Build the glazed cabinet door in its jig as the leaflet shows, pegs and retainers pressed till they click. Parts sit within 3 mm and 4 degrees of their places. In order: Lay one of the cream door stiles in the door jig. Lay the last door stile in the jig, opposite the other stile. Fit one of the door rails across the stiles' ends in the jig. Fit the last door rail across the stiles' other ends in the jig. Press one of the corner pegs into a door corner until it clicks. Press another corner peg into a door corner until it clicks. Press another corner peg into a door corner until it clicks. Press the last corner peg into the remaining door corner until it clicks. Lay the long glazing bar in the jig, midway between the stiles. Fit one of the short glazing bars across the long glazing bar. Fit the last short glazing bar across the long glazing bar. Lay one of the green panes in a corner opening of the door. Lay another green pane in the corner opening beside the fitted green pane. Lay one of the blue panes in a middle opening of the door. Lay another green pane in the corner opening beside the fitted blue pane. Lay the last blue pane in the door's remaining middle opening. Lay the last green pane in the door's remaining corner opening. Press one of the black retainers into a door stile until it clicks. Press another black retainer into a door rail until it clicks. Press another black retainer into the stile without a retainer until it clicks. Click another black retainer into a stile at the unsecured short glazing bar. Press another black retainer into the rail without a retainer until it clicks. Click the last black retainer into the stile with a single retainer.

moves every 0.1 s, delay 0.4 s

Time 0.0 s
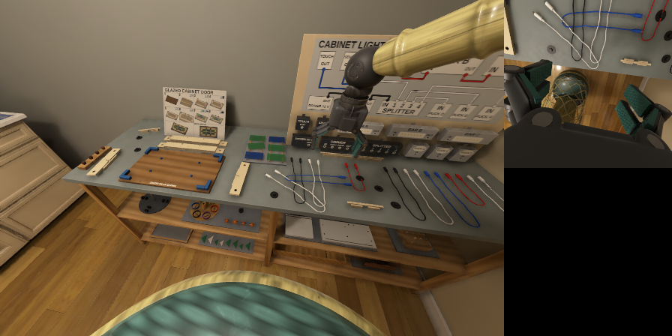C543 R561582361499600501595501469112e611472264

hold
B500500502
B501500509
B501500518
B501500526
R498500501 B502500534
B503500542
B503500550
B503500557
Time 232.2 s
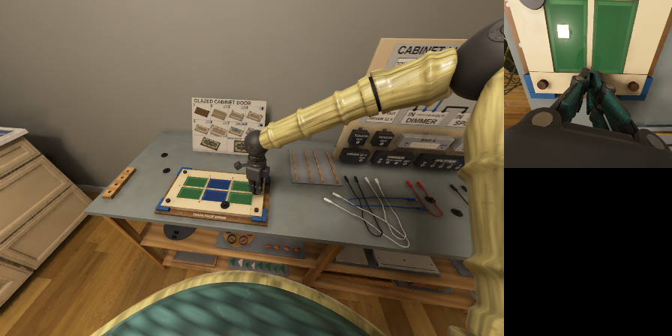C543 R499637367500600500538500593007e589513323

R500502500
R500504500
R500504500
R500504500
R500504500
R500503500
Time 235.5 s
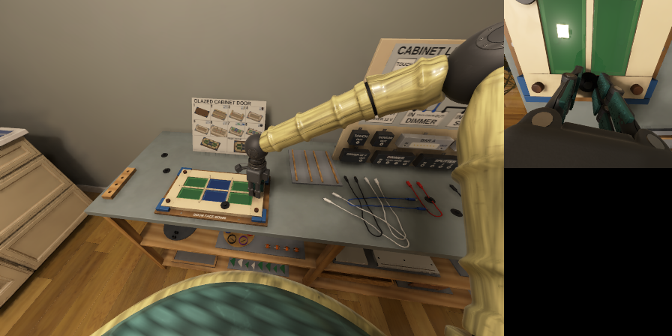C543 R500641367500600500538500593027e589515325

R527476497e530490481
R544478496e540489474
R555485495500501501500e546492471
R559493494e548497470
R561497494500501500500e547501469
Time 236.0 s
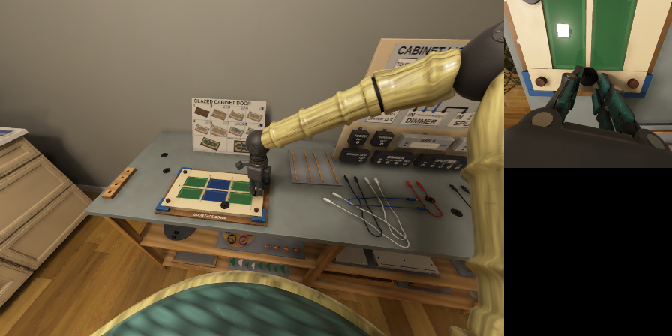C543 R502636367500600500538500593027e592513322

R561500494500502499500e544504468
R561500494499503499500e542504467
R561499495499503499500e540505466
R561499494500503499500e538506465
R562501494500503499500e537507463
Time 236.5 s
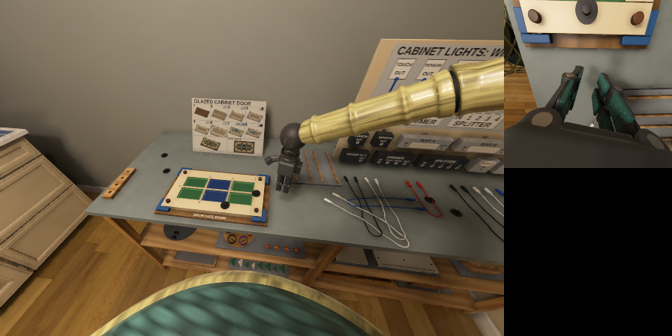C543 R531629365499600501539499592027e617510306

R561500494e534508463
R561499495500502499500e532510463
R562499495500503499500e530510463
R561500495500503499500e527511464
R561500494499503499500e525512464
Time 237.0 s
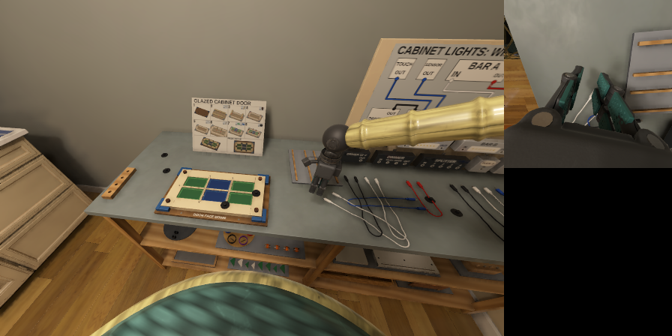C543 R568629361499600501544500590027e643514283

R561500495499503499500e523513465
R561499495500503499500e521513466
R561500495500503499500e518513469
R562499495500503499500e516513470
R562499496500503499500e514513472
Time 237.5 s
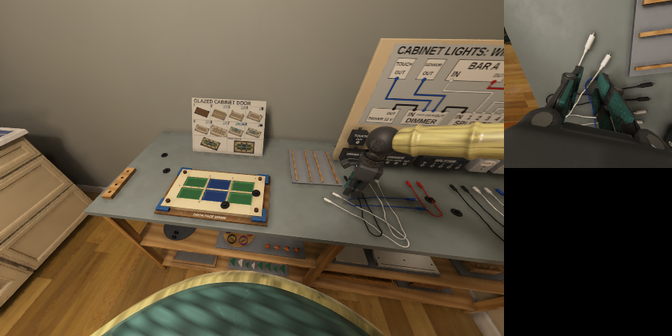C543 R601629358499600501549500587027e658521262

R561499496500503499500e512513475
R561499495500502499500e510512478
R562499495500502499500e509512480
R561499495500503499500e508513483
R562500495500503499500e507512486
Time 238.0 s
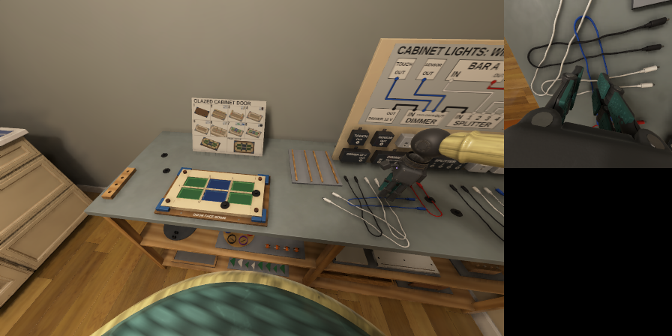C543 R635629355499600501553500585027e667529245

R562499496500503499500e506511490
R562499496500503499500e505511493
R560501495e503509497
R560503495500502498500e503510500
R557508497
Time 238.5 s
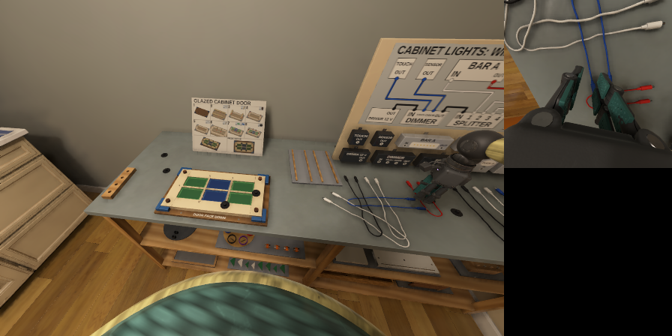C543 R669629352499600501557500582027e672536236

R551517497500501499500
R538522498
R522524500
R510520501
R503513501
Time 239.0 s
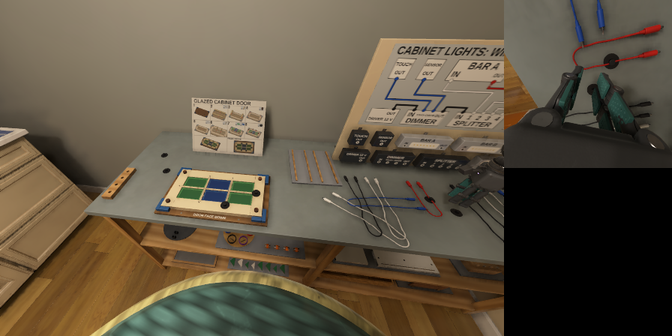C543 R701633349499600501560500580027e674543237

R500506501
hold
hold
hold
hold
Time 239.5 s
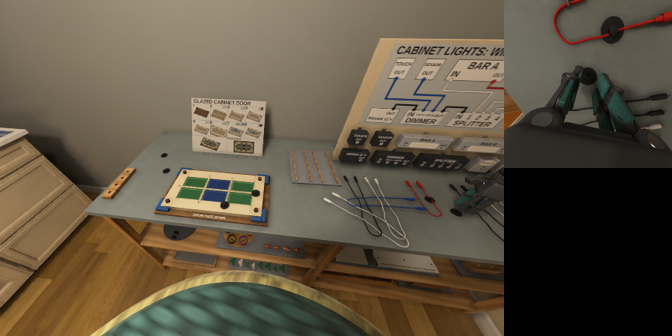C543 R710643348499600500560500580027e673546241

R499504500e501505499
R498508500
R498510500
R499509500
R499507500
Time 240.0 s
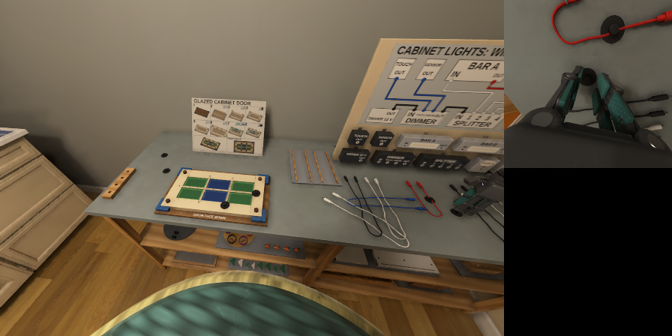C543 R710644348500600501560500580027e674547241

R499505500
hold
hold
R499499500500500500472
hold
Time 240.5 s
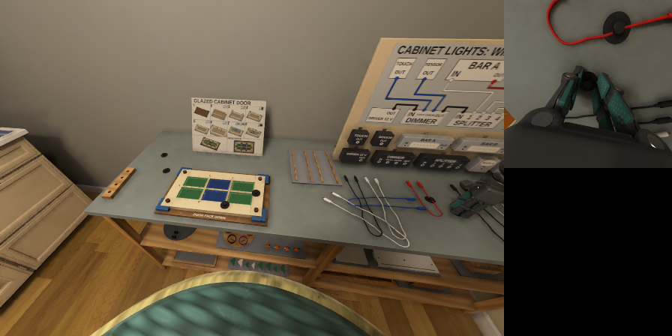C543 R710648348500600501560500580027e674548241

hold
hold
hold
hold
hold
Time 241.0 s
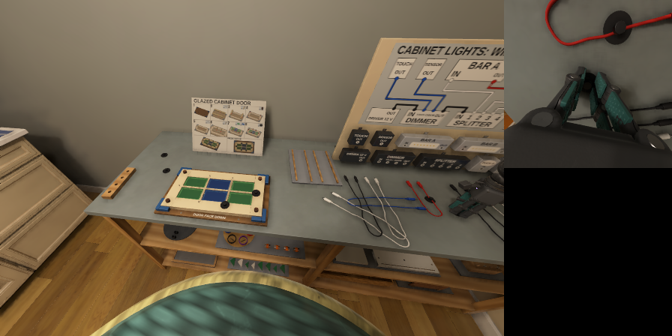C543 R710649348500600501560500580008e674548242

hold
R499499499
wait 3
R499490500
R497480500
R490467501
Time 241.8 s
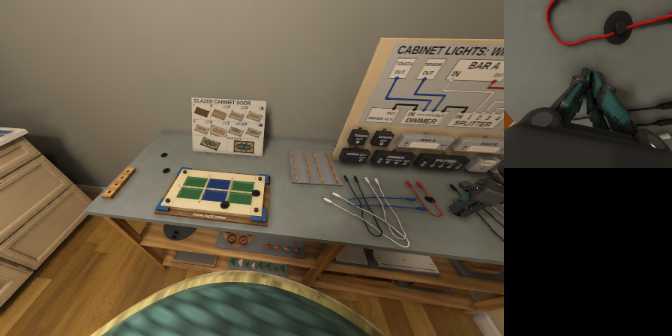C543 R710649348500600501560500580007e674548241

R479459503e498485490
R462462507500501500500e497483491
R448472509500502500500e496483496
R439483511499503500500e495485502
R436493511499504500500e495487507
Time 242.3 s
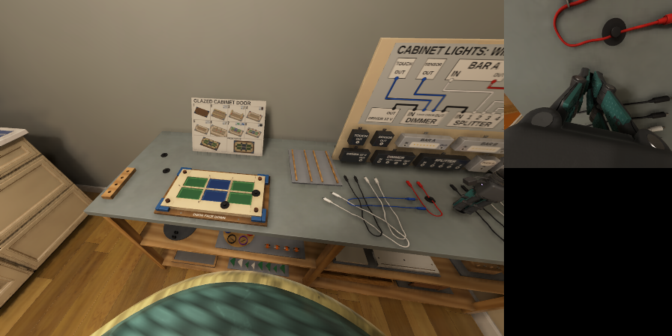C543 R707639349500600501560499580007e673543238

R437498510499505501500e494487511
R437499510500506501500e493487514
R436500511500507501500e492487517
R435500512500507501500e489484522
R435500512500507501500e487483525
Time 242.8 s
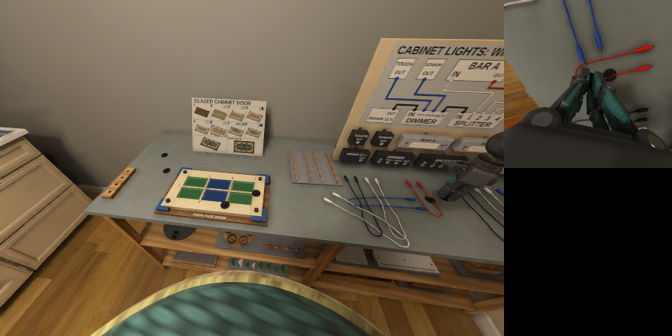C543 R682629353501600501564499577007e672537238

R436500512500507501500e487485526
R436500511500507501500e485485529
R436501511500507501500e483485530
R436500511500507501500e480485532
R436499512500507501500e478485534
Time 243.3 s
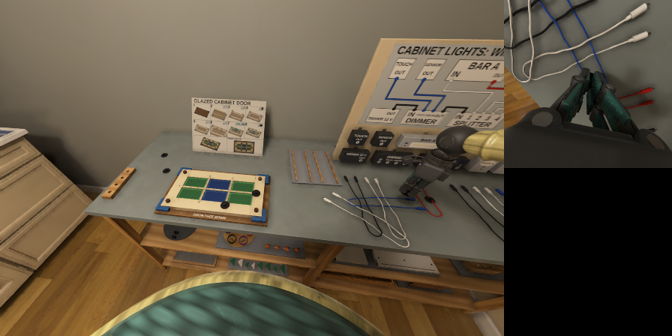C543 R648629359501600501573499568007e666528248

R436500511500508501500e475485536
R436501511500508501500e473485537
R436500511500507500500e471487537
R436500511500507500500e468488538
R437500511500507501500e466488537
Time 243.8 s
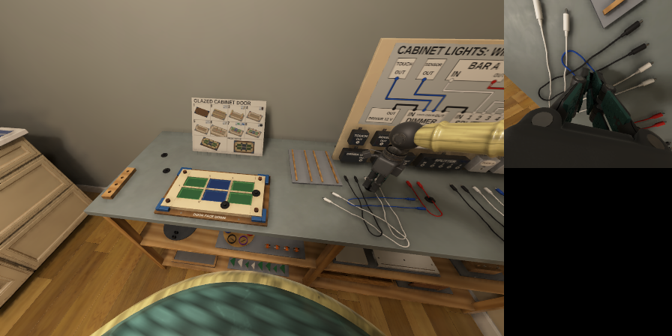C543 R614628365500600500581499558007e656519265

R437500512501507501500e464489536
R436500512501508501500e462491536
R436500512500508501500e460492535
R437500512500507501500e457493534
R437501511500507501500e456494532
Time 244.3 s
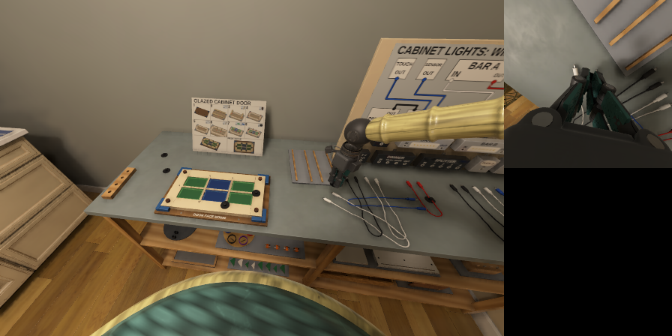C543 R579629371500600500589500546007e639511285

R437500511501507501500e455496530
R437499512501507500500e453497529
R436500512500507500500e452499528
R437501512500507501500e451500526
R437501511501507501500e451502523
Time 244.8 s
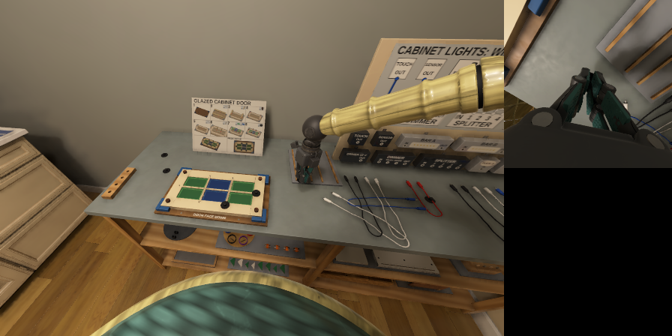C543 R545629377500600500594500533007e616507304

R437500511501506500500e451504521
R437500511501505500500e450506520
R438502512501504501500e450508518
R442506511e453511517
R448510509500501501500e457515516
